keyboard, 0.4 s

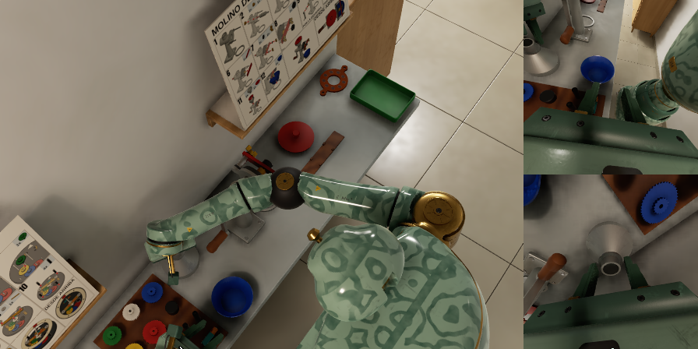R -313 1437 564, -9 97 23, -93 1 -38, 47. L -210 1382 343, 49 61 62, 79 0 -62, 41. Base. Camera 2315, -6 88 47, 100 7 0

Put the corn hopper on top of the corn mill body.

R> a1 x47
